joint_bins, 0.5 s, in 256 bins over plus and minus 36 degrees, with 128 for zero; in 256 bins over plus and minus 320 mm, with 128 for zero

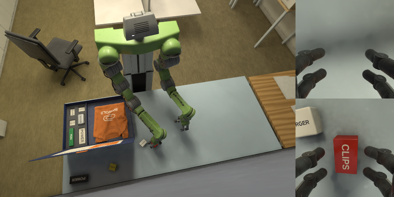R joints -31 24 17 53 133 115 56, 535 36 48, 6 -13 -99, -44 88 -15, 57, tips 18 -37 146, 18 37 146, -18 37 147, -18 -37 147. L joints 15 -28 64 74 49 -131 32, 447 292 131, 11 0 -99, -99 0 -11, 58, tips 18 37 146, 18 -37 147, -18 -37 147, -18 37 146. Torso joints 749. Base. Camera 755 -95 1459, -41 10 -91, 18 98 2

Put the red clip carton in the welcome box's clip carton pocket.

128 133 117 122 137 111 139 117 128 128 128 128 128 128 128 128 128 128 128 128 128 128 128 128 128 128 128 117 128 128 128 128 128 128 128 128 128 128 128 128 128 128 128 128
